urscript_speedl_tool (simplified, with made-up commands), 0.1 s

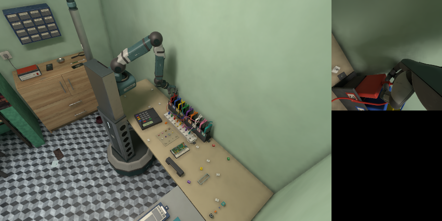R 97 1080 1209, 33 89 -33, 76 -5 64, 0, tips 16 36 106, 18 58 109, 7 45 63. Base. Camera 1249, 1 73 69, 100 -1 0

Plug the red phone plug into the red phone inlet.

speedl(in_tool([-0.003, 0.008, -0.021, 0.00, 0.00, 0.00]), a=5)
rq_move(255)
set_thumb([0.000, 0.000, 0.000])
set_index([0.000, 0.000, 0.000])
set_middle([0.000, 0.000, 0.000])
set_base([0.000, 0.000, 0.00])
